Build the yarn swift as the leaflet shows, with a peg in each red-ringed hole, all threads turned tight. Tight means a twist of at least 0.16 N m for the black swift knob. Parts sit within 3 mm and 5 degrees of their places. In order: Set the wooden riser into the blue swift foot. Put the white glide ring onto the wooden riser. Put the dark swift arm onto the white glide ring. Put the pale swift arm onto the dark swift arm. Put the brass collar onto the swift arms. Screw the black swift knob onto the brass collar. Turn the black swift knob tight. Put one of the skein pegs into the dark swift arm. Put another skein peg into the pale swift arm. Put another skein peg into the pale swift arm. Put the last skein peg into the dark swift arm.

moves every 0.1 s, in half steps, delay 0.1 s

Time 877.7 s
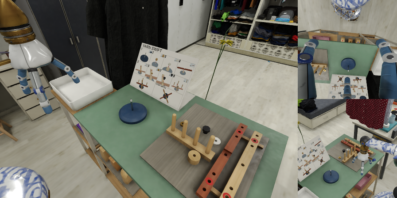C539 R428560335500600500461499592142t500418647i571541647m429541647e381499268

hold
B502500502
B508499508
B515498516
B523498523
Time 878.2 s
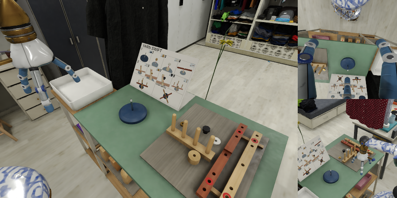C539 R429560337500600500459499591142t500418647i571541647m429541647e384499269

B530497530
B535497537
B540497541
B544496545
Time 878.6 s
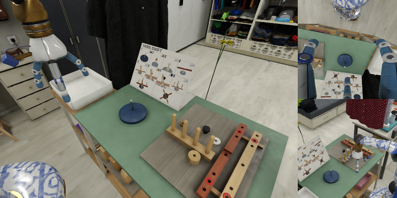C539 R435560348500600500450499587142t500418647i571541647m429541647e397499276

B546496547
B547496548
B546497547
B544497545
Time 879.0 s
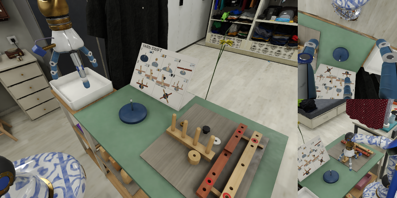C539 R440560362500600500439499580142t500418647i571541647m429541647e409499284

B541496541
B536496537
B530497531
B524498524
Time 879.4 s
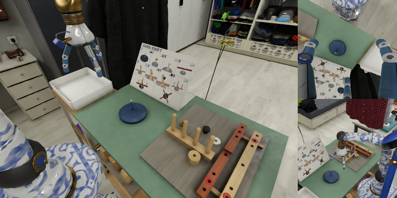C539 R443560378499600500430499571142t500418647i571541647m429541647e425499298

B517499517
B508499509
hold
hold
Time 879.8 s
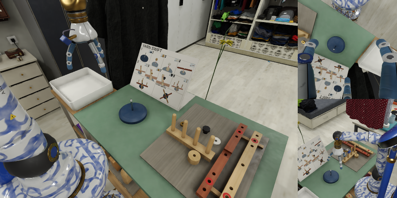C539 R443560381499600500427500569142t500418647i571541647m429541647e428499301

hold
hold
hold
R508494491500504500500t500503500i497499500m503499500
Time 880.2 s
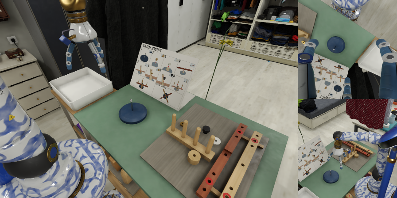C539 R443560381500600500427499569142t500418647i571541647m429541647e428499301

R519490480500512500500t500509500i493496500m507496500
R540498458500526500500t500512500i490494500m510494500
R560512441500538500500t500510500i491494500m509494500
R578526428500544500500t500508500i491495500m509495500
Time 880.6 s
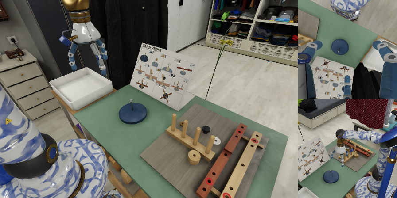C539 R452561373499600501441499581124t500430647i561535647m439535647e428499295

R589536419499546499500t500506500i491495500m509495500
R593542420499546499500t500505500i491495500m509495500
R595546425499544499500t500505500i491495500m509495500
R598550430499542499500t500507500i491495500m509495500
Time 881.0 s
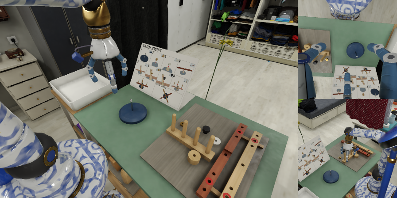C539 R469568358499600501468499595106t500437647i552530647m448530647e428499288

R596550437499542499500t500508500i491494500m509494500
R589548447499538499500t500508500i490494500m510494500
R583546455499532499500t500508500i490494500m510494500
R584546459499532499500t500508500i495497500m505497500
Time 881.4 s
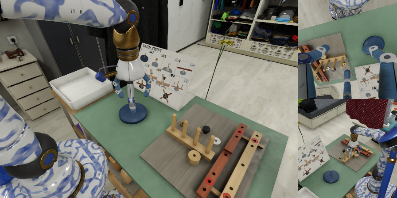C539 R491580344499600500499499600080t500447647i539522647m461522647e430499294

R587548462500534497500t500508500i495498500m505498500
R594554463500536497500t500509500i497498500m503498500
R603562463499538499500t500502499i496498499m504498499
R610568467497540497500t500510498i485491496m515491496
